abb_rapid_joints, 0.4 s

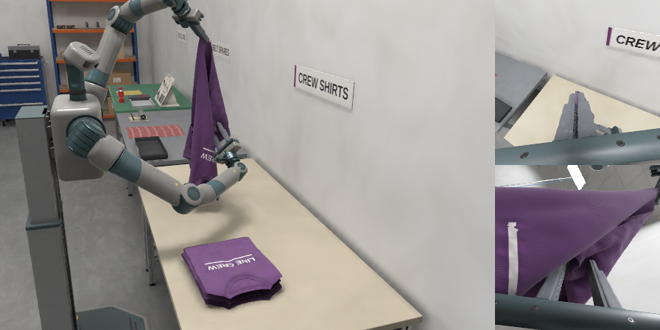R joints 50 6 -50 64 -15 63 -162, 644 154 1197, -17 80 57, 59 -38 71, 40. L joints 156 15 -113 79 -77 99 83, 601 161 1602, 61 40 -68, 56 -83 1, 3. Torso joints 782. Base. Camera 111 -1885 1750, 30 89 -33, 95 -32 1
T_ROB_R: MoveAbsJ [50.4,5.7,-50.5,63.9,-14.6,62.8,-161.7], vmax, fine, tool0;
T_ROB_R: g_MoveTo 39.8;
T_ROB_L: MoveAbsJ [156.2,15.0,-113.0,79.5,-76.7,99.4,82.5], vmax, fine, tool0;
T_ROB_L: g_MoveTo 3.1;
Set_torso [781.6];
Set_base [0.0,0.0,0.0];

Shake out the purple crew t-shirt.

T_ROB_R: MoveAbsJ [50.4,5.3,-50.4,64.4,-14.7,62.2,-161.7], vmax, fine, tool0;
T_ROB_R: g_MoveTo 20.1;
T_ROB_L: MoveAbsJ [156.2,15.0,-113.0,79.4,-76.7,99.5,82.5], vmax, fine, tool0;
T_ROB_L: g_MoveTo 4.6;
Set_base [-0.1,0.1,0.0];
